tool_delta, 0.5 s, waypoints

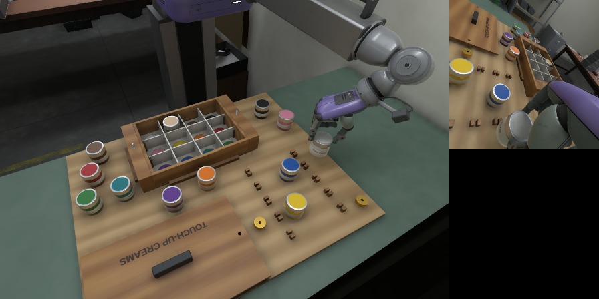R 246 470 449, 0 100 0, -99 0 17, 20, tips 15 18 122, 15 75 123, 7 32 76, -8 29 69, -16 30 60. Base. Camera 1384, 0 75 66, 100 0 0

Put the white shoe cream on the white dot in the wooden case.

R500600462499500504485t501514497i501486498m500500496r500500495l500501498 B500500500
